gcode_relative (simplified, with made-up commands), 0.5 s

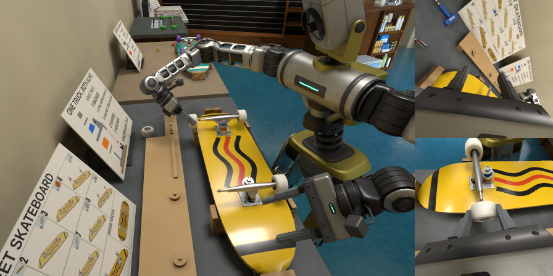R 348 -327 126, -62 38 -68, 28 92 26, 52. L 431 264 224, 71 -50 -50, 0 -70 71, 64. Base. Camera 704 509 645, -38 -74 -56, -89 46 -1

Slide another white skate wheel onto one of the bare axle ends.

T1 G91 G1 X-15.2 Y4.9 Z0.5 A0.0 B0.0 C0.0 S42.7
